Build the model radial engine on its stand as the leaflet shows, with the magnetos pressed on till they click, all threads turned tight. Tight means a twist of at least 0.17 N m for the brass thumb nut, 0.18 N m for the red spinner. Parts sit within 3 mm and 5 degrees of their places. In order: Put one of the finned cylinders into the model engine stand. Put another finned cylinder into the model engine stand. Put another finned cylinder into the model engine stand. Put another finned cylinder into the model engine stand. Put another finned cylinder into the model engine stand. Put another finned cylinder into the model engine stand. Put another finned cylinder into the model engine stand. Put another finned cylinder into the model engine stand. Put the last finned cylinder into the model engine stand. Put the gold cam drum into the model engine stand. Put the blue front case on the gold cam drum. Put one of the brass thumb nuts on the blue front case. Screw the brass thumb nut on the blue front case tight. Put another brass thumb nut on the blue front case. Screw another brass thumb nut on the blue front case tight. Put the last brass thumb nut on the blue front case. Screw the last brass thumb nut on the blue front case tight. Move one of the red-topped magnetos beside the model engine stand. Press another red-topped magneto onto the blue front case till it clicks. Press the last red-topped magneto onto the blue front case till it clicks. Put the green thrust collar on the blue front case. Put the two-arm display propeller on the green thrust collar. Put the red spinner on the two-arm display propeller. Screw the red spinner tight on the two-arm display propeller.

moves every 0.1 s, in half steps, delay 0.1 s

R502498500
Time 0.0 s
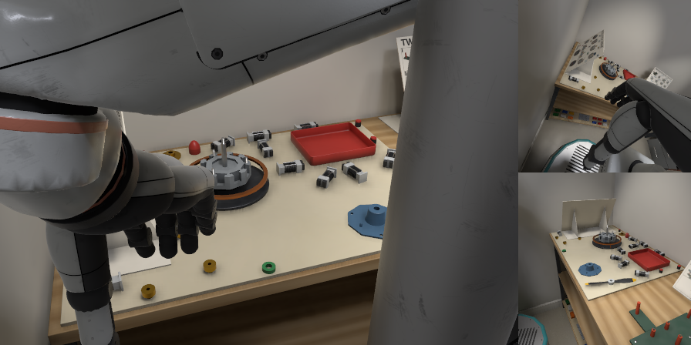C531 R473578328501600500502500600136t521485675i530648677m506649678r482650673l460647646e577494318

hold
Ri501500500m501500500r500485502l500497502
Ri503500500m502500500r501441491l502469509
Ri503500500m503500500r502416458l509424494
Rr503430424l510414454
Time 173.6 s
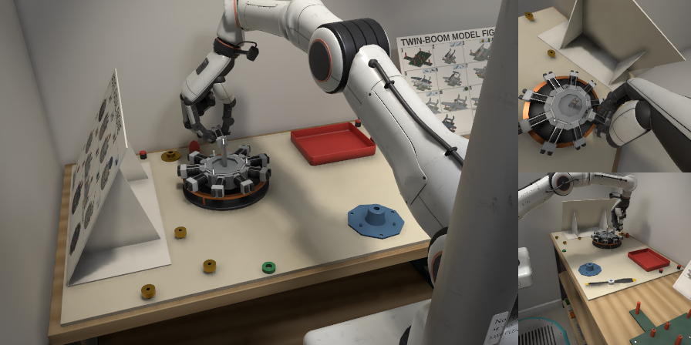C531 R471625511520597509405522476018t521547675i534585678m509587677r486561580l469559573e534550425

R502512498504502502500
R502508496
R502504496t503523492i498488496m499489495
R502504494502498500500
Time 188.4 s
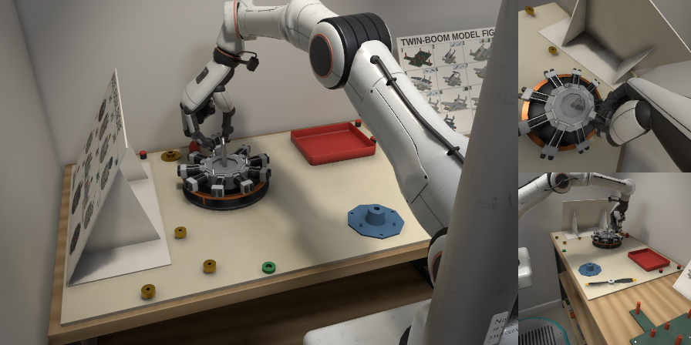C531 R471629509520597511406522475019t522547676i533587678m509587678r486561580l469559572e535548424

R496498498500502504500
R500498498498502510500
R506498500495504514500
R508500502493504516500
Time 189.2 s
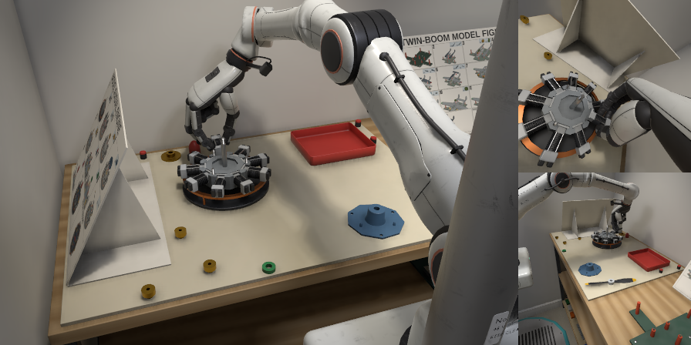C531 R471630510506600506403507476019t521547676i533586678m509588678r486561580l469559572e539547425

R502502502498494500500
R502502502498494500500
R502504500500496500500
R504504500
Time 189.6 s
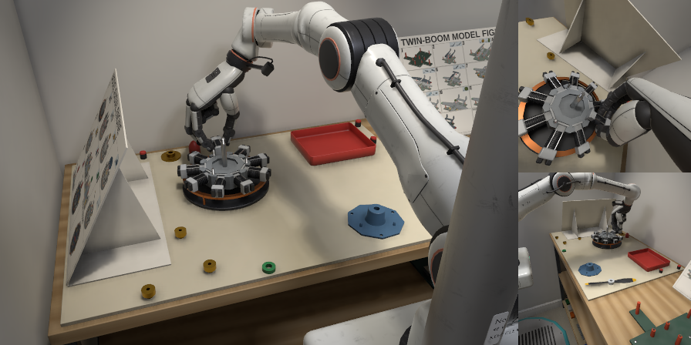C531 R471631510505600505404506472019t521547676i533586678m509587678r486561580l469559572e538550427

R504506500500500502500
R504510500500502504500
R506514500498504506500t504522493m499488495
R506514500498504506500
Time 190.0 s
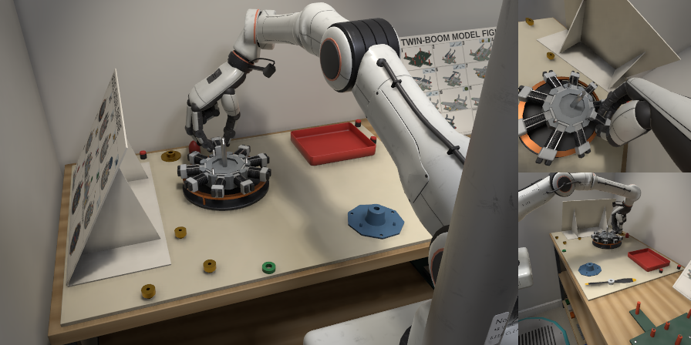C531 R471631510503600504404504473019t521547676i533586677m509587678r486561580l469559572e539551427

hold
hold
hold
hold
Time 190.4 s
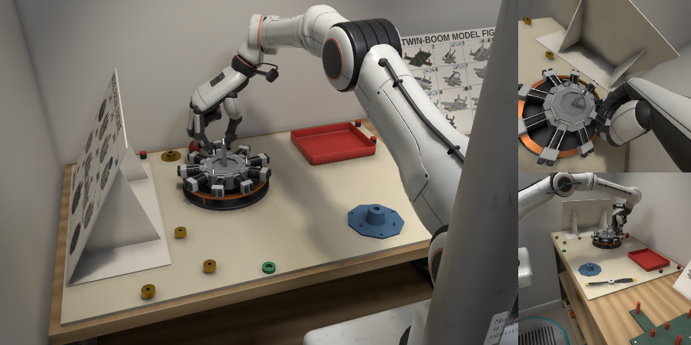C531 R471633510501600503404502474019t522546676i533586678m509587677r486561580l469559572e540551427

R502504498498500502500
R502510498498500504500
R502514500498500504500
R500510500498500502500
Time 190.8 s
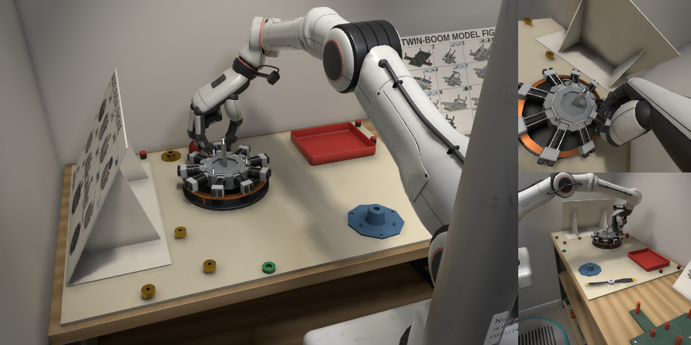C531 R472635510500600502404500474019t522546676i533586678m509587677r486561580l469559572e540551428

R500512500496502500500
hold
R500512498
hold
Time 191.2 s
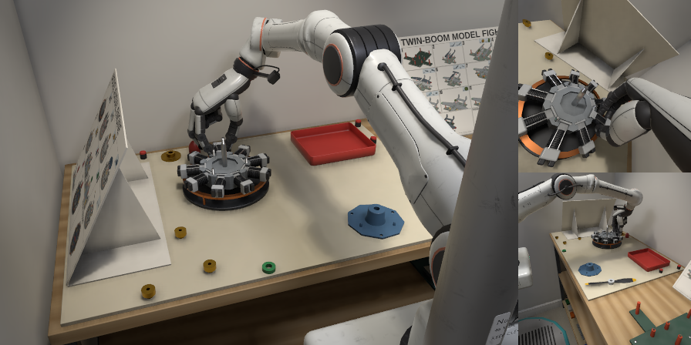C531 R472635510499600500403500474019t522546676i533586678m509587677r486561580l469559572e540553429

hold
R500504498
R500496498
R500490498
R500482498500500500500t502523493m500490496
R500476498
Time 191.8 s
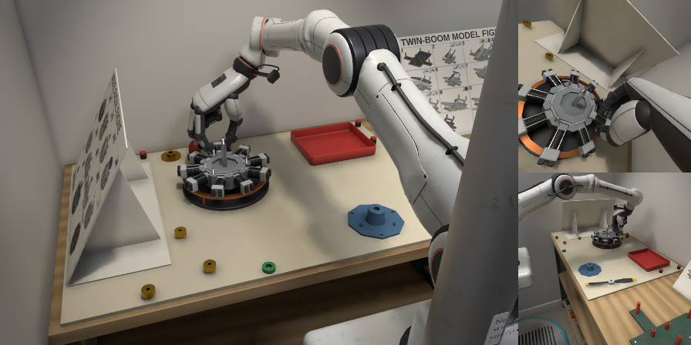C531 R472634510500600500403500474019t522546676i533586678m509587677r486561580l469559572e540553429

R500476498
R502478498
R502478498
R502480498
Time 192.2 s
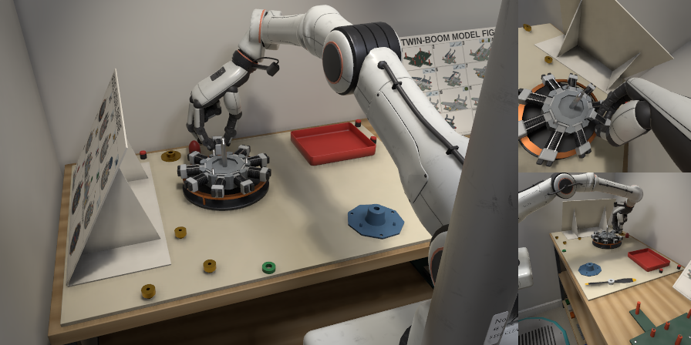C531 R471630510500600500403500474019t522546676i533586678m509587677r486561580l469559572e540552428

R502480498t502521493
R502480498
R502480498
R502488498
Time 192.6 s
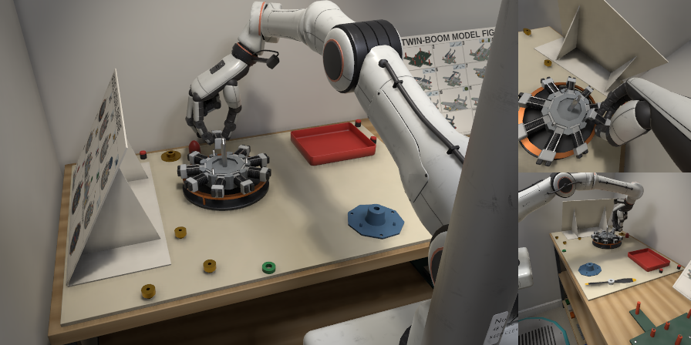C531 R471626510500600500403500474019t522546676i533586678m509587677r486561580l469559572e540551428

hold
hold
R512482503500504500500
R524470507502508498500
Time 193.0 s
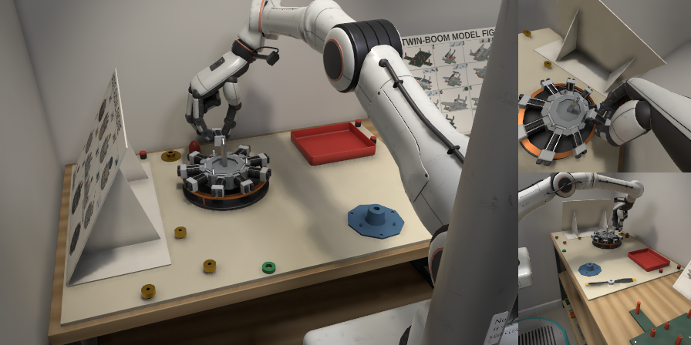C531 R471624510500600500403500474019t522546676i533586678m509587677r486561580l469559572e540551428

R547480518504516496500
R567506527504524494500
R584522536504530492500
R590532538504532492500
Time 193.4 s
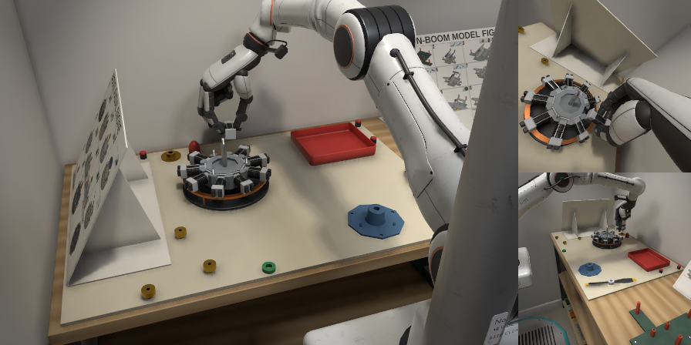C531 R481622515503600502401503486019t522546676i533586678m509587677r486561580l469559572e545545426

R586538536506532492500
R581544534506530490500
R563548527504522492500
R545552518502516494500
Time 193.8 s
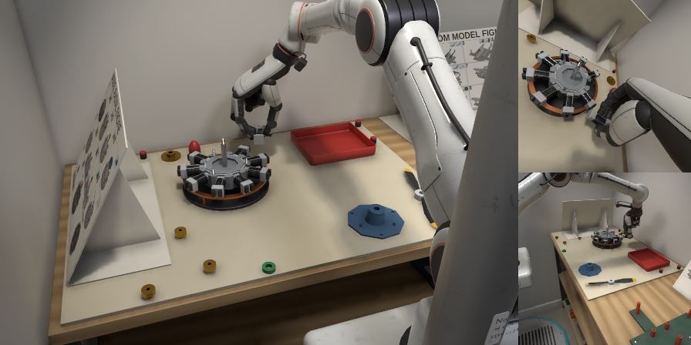C531 R499631523510599503401510510019t522546676i533586678m509587677r486561580l469559572e551540425

R526552509
R510544504504504498500
R502534500
R500522498
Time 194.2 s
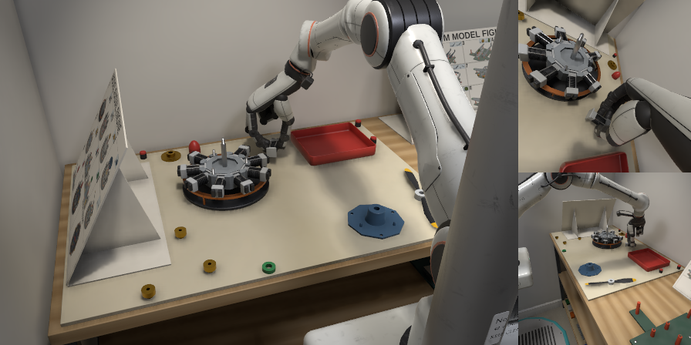C531 R506642526513599503402512518019t522546676i533586678m509587677r486561580l469559572e553542427

R500510496
hold
hold
hold
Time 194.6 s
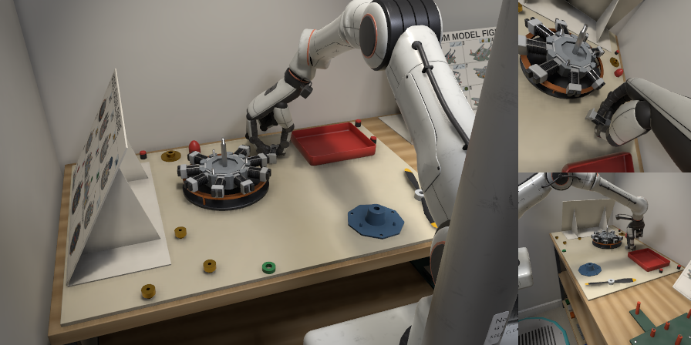C531 R506645526513599504402512518019t522546676i533586678m509587677r486561580l469559572e553543427

Rt501516495i499493497m499493497
Rt500505498i500498499m500498499
Rt500499500i500501500m500501500
Rt500499500i500501500m500501500
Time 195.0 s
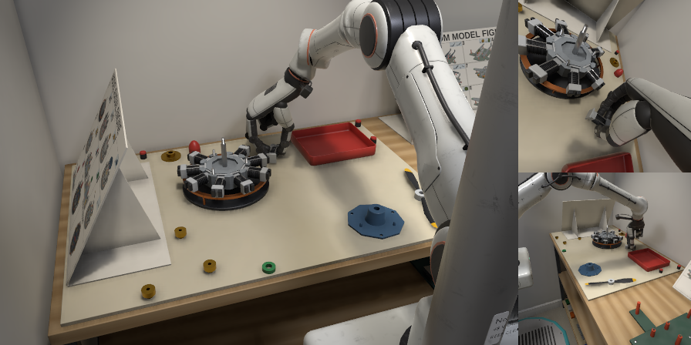C531 R506645526513599504402512518020t522545676i533587677m509587677r486561580l469559572e553543427

Rt500499500i500502500m500502500
Rt500498500i500502500m500502500
Rt500494500i500506500m500506500r500499502l500499502
Rt500491500i500509500m500508500r500496504l500500504
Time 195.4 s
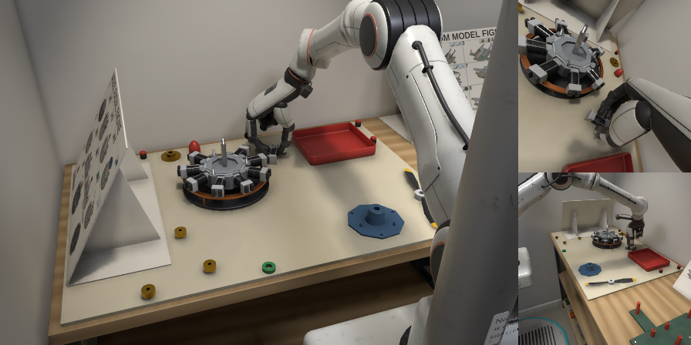C531 R506645526513599504402512518025t522543676i533589678m509590677r486561580l469559572e553543427

Rr500498508l501497507
Rr500499506l501498504
R502496500m500502500r500500504l501498506
R502480500r500500503l501499506
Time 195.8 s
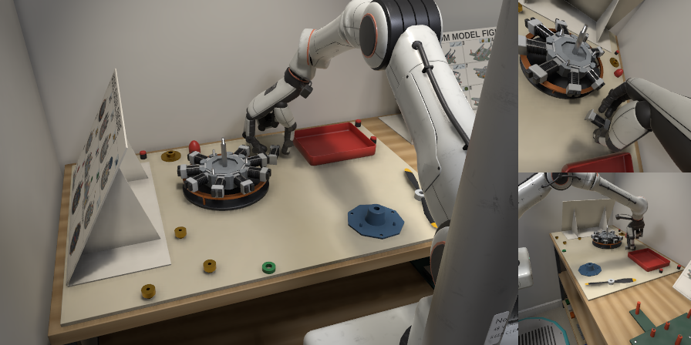C531 R506645526513599504402512518041t521535676i533598678m509597677r486558587l469557579e553543427

R502462498r500500503l501498504
R506450502498500504500r500500503l500500502
R512450509496500508500r500500503l500500501
R517460515495500514500r500500503
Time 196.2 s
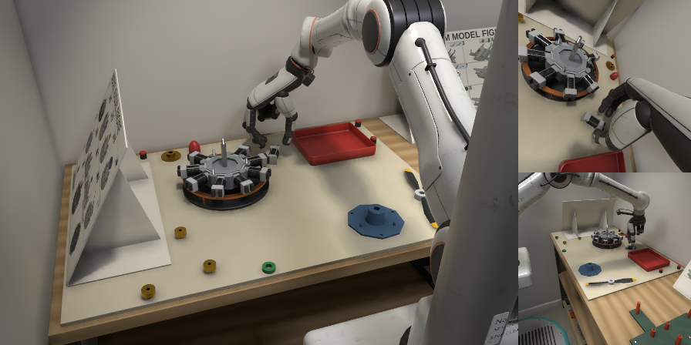C531 R507637526511599503402511518042t521535676i533598678m509598677r486557591l469555584e554541426

R519476517495500516500
R519488515495500514500
R514494509496500510500
R506496502
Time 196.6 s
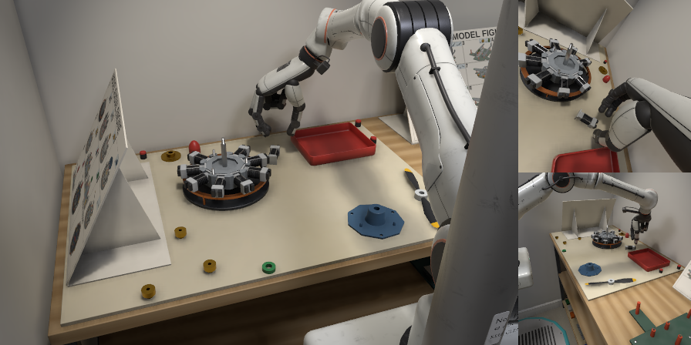C531 R510632530501600500402501518042t521535676i533598678m509599677r486557593l470556585e558544429

R502500500
hold
R502498498
R500500496t500502500i500499500m500498500
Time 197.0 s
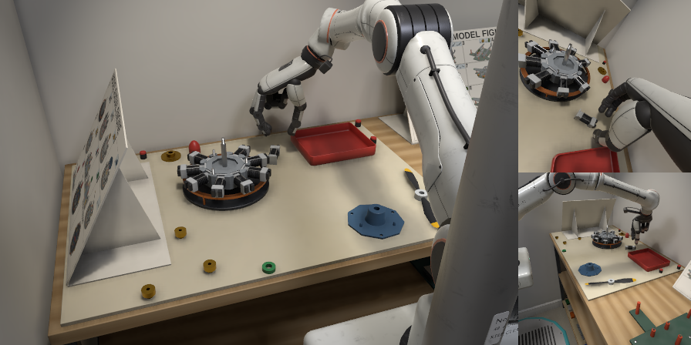C531 R510632530500600499402500518042t521535676i533598678m509599677r486557593l470556585e558546430

R493508488500498500500t500503500i500500501m500499500
R483520477500494500500t501509498i500497499m500496499r500500497l501500497
R483532477t500501500i501500500m500499500r500500501l501500500
R489540483500496500500t499498501i500499500
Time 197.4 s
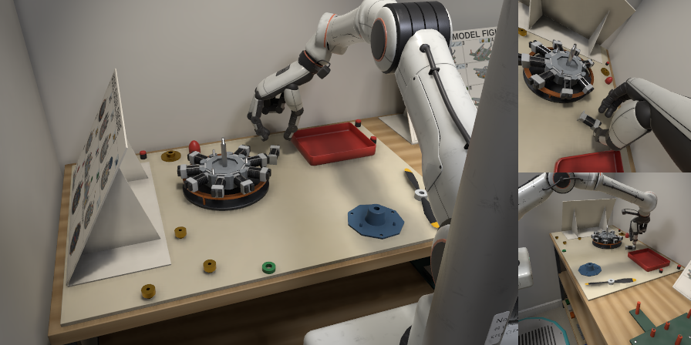C531 R508635527500600499401500515034t522540675i533596677m509596677r486557592l470556583e558545429

R494540492i500501501m500501501
R498534496
R502526498
R502520498
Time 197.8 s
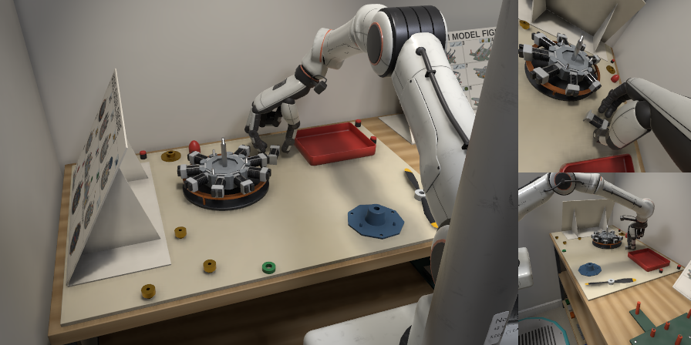C531 R506644526500600499401500514039t521536677i534597678m509597678r486557594l470555585e557547430

hold
hold
hold
hold
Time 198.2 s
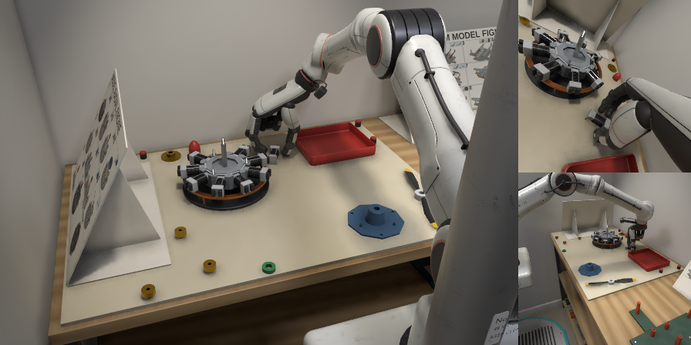C531 R506646526500600499401500514039t521536677i534597678m509597678r486557594l470555585e557548431

Rt500505500i500497500m500497500
Rt500510500i500491500m500492500
Rt500503500i500498500m500499500
Rt501510498i499495499m500496499r500500498l500500499
Rt500502500i500497500m500497500r499500500l500500501
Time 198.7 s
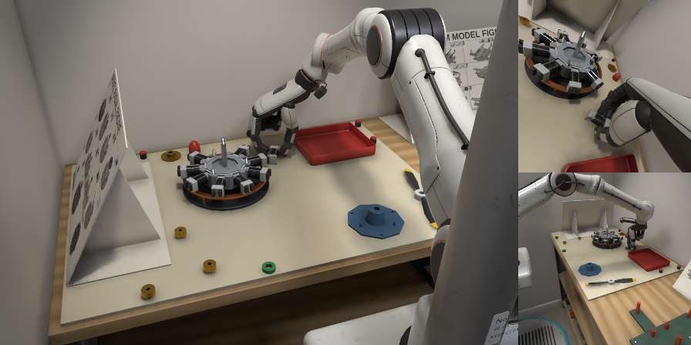C531 R506646526500600499401500514027t521543677i534591678m509591678r486557594l470555585e557548430

Rt500504500i500495500m500495500l500500501
Rt499500500i501500500m499500500
Rt501514495i499496498m499495497r500500497l500500497
R502500498t503525491i498490496m499490495r500500496l501500496
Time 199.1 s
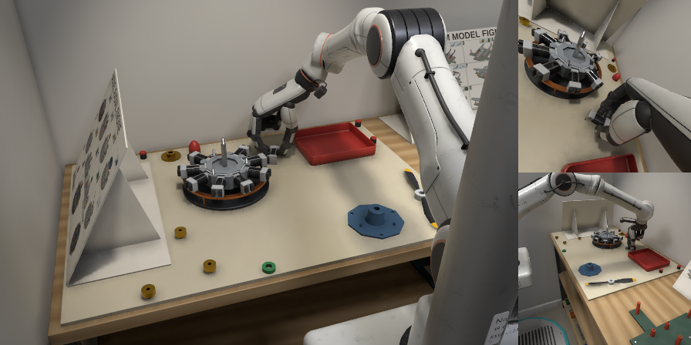C531 R506646526500600499401500514022t521545677i534588678m509590678r485557594l470556585e556548430

Rt504529489i498486495m500486494r500500496
R500494498t503528489r500500496l501501496
R500476498t503528489i498485495m499485494r500500496
R498454498r500501496l501501497
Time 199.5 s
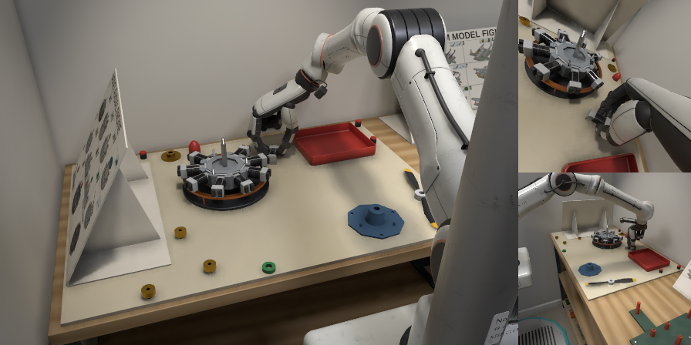C531 R506646526500600499401500514018t522549675i534588677m509589677r486557589l470556581e557547430

R490436494500496498500r500501496l501501497
R475426487500492496500
R449424476500484490500r500501496l500501497
R426432464503476486500
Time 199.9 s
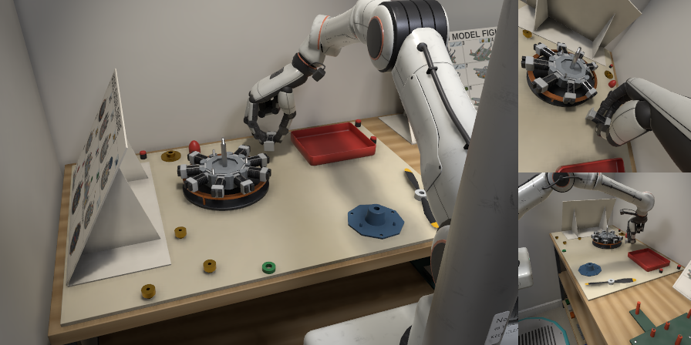C531 R504633525501600500401501511018t522549675i533588677m508589677r486558585l470557577e555543428

R410450460503470482500r500501497l500501497
R406462456503468482500
R412478458505472484500r499502498l500501498
R424484462505476486500
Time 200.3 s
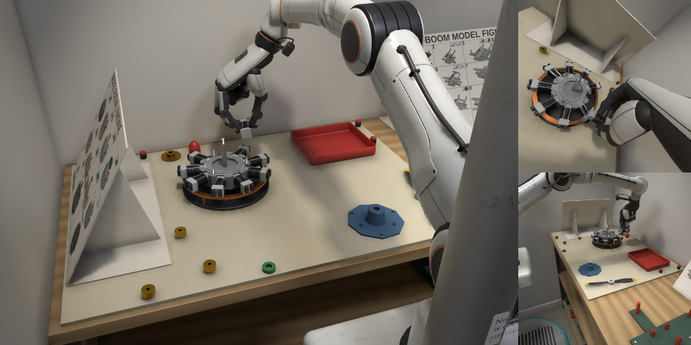C531 R486622517513599504401513490018t522549675i533588677m508589677r486558581l469559573e544545426

R439496471502480490500
R457510478502484494500r500502499
R479520487502492496500
R492520494
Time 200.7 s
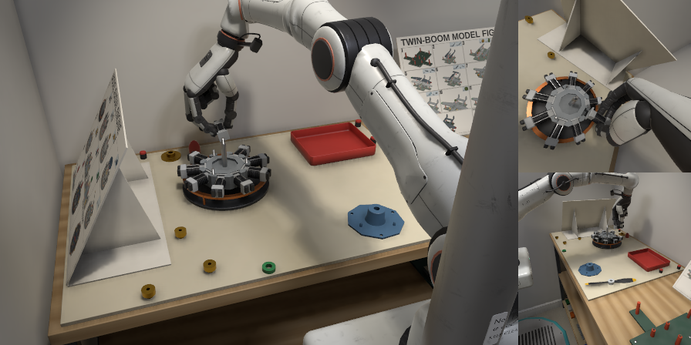C531 R473621512520597510406522475018t522549675i533588677m508589677r486560580l469559572e535550425

R502512498
hold
hold
R502498498
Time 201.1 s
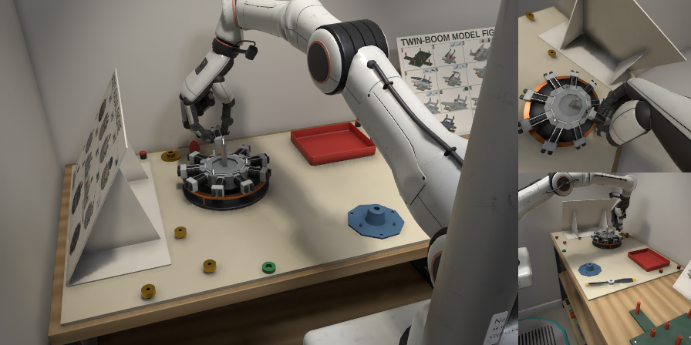C531 R472624511521597510406523475018t522549675i533588677m508589677r486561580l469559572e534551425

R502500498
R504506498500500502500
R506514500500500504500
R506516500502500504500
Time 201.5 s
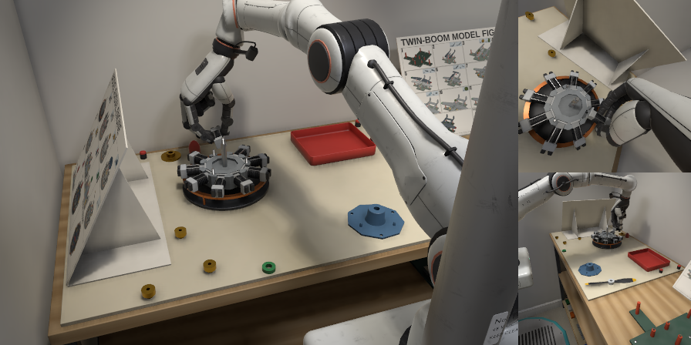C531 R472625511521597510406522475018t522549675i533588677m508589677r486561580l469559572e534550425

R504512496504500502500
R502508496
R502506496502500500500
R502504496
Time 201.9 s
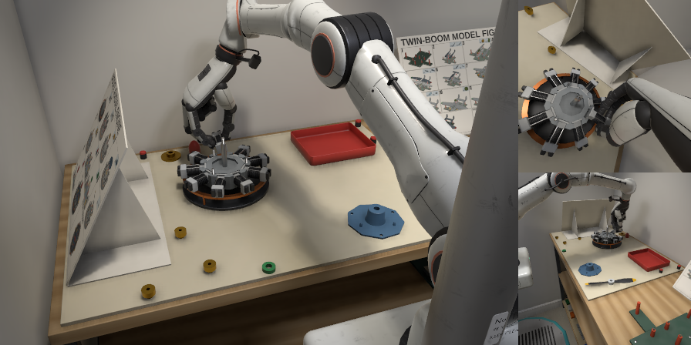C531 R472628511519597512406521475018t522549675i533588677m508589677r486561580l469559572e535548424

R502498492
hold
R500498494
R496500496
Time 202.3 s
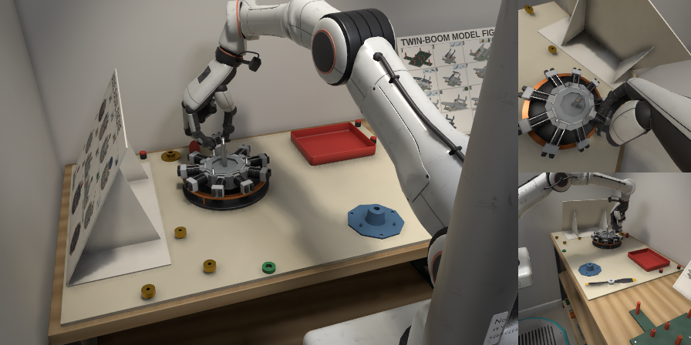C531 R472629510519597512405521475018t522549675i533588677m508589677r486561580l469559572e535546423

R494498496
R496498496500500504500
R500498498500502508500
R504498500497504512500
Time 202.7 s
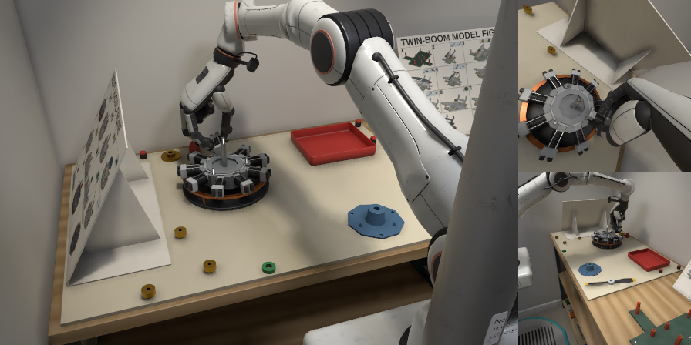C531 R471629509518598512405521475018t521549675i533588677m508589677r486561580l469559572e535546423

R508498500495504516500
R508502502493504516500
R508502502493502516500
R506504500496500510500
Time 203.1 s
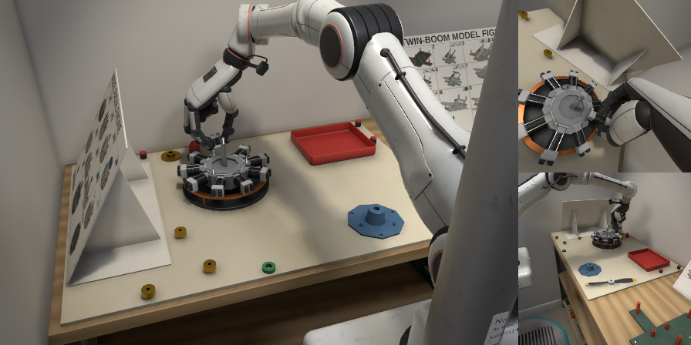C531 R471629510509599508403510477018t520549675i533587677m508589677r486561580l469559572e538545424

R504502500500496504500
R502502500500494500500
R504500502498494500500
R504502502498496500500
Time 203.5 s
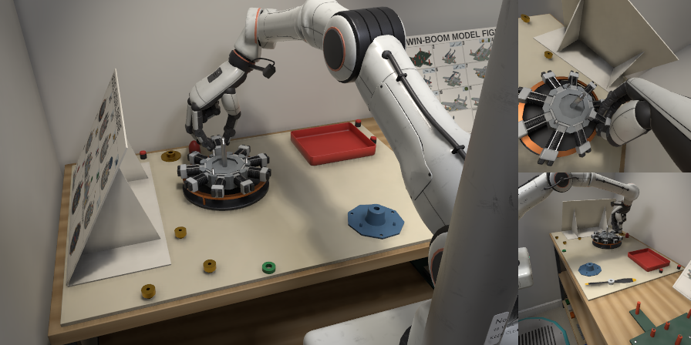C531 R471630510504600507403506475018t521549675i533587677m508589677r486561580l469559572e539547425

R502504500500498500500
R502504500500500502500
R504504500500502504500
R504506500498504506500
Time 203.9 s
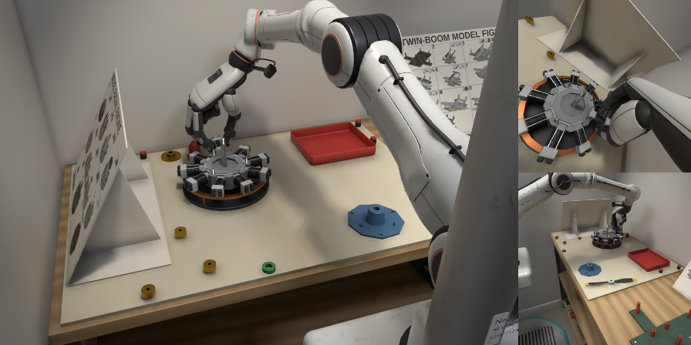C531 R472631510504600506404505473018t521549675i533587677m508589677r486561580l469559572e539549426

R504506500498504508500
R504506500
hold
hold
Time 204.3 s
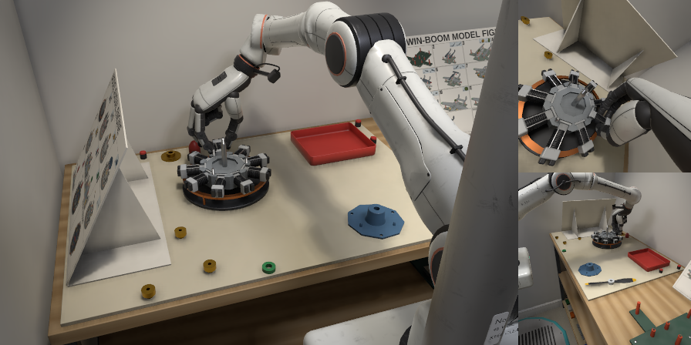C531 R472633510500600504403501475018t521549675i533587677m508589677r486561580l469559572e541549427

hold
R502504498500500502500
R502512498498500504500
R502514500
R502510500498500500500
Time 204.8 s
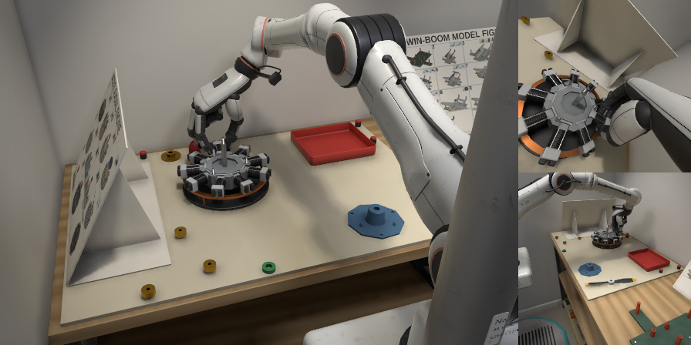C531 R472635510498600503403499475018t521549675i533587677m508589677r486561580l469559572e541549427

R502504500498500500500
R502502500498500500500
R502500500498500500500
hold
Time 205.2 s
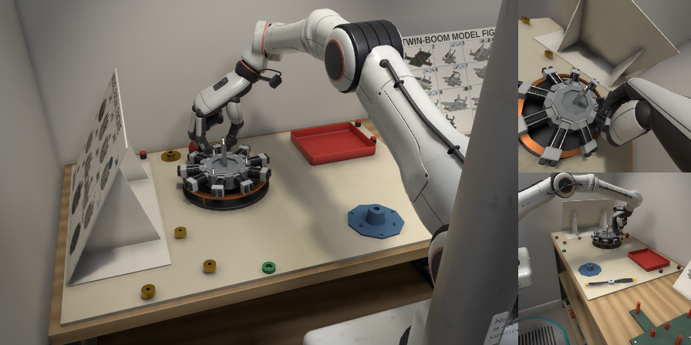C531 R472636510498600501403499475018t521549675i533587677m508589677r486561580l469559572e541552428

hold
hold
Rt502515496i499492498m500493497
Rt501500500i500499500m500499500
Rt500499500i500501500m500501500
